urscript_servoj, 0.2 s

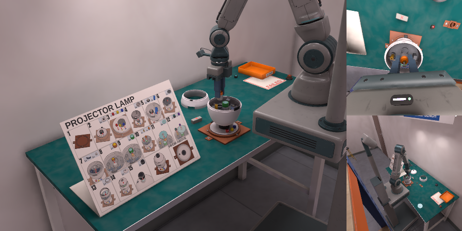R joints -10 19 16 137 -12 25 29, 363 140 161, -1 0 -100, 12 -99 0, 21. Torso joints 589. Base. Camera -411 1208 790, 61 -63 -48, -74 -67 -5
servoj([-0.1718, 0.3377, 0.2873, 2.3912, -0.2125, 0.4444, 0.5145])
rq_move(207)
set_torso([0.589])
set_base([0.000, 0.000, 0.0000])

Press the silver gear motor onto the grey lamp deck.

servoj([-0.1704, 0.3367, 0.2876, 2.3913, -0.2120, 0.4452, 0.5128])
rq_move(255)
set_base([0.000, 0.000, -0.0002])
